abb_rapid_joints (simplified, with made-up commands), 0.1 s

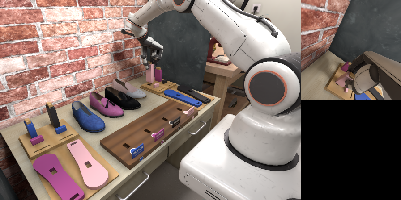R joints 17 54 57 -60 74 69, 763 -333 151, 0 1 -100, 1 -100 -1, 17, tips 22 46 176, 34 84 178, 9 84 178, -15 60 80, -31 59 72. Torso joints 508. Base. Camera 28 453 495, 60 -64 -48, -73 -68 0
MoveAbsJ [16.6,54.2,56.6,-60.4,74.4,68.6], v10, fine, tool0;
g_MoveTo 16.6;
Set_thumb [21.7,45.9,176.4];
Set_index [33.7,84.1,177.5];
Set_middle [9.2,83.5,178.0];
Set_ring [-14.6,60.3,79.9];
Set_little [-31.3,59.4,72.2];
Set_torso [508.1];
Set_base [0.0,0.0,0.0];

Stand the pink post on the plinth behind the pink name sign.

MoveAbsJ [16.2,45.9,67.2,-60.5,72.4,71.2], v500, fine, tool0;
g_MoveTo 1.9;
Set_thumb [24.4,73.4,167.3];
Set_index [31.6,71.9,173.3];
Set_middle [8.1,69.2,171.4];
Set_ring [-14.5,60.3,80.0];
Set_little [-30.8,59.4,72.2];
Set_base [-0.1,-0.1,0.0];
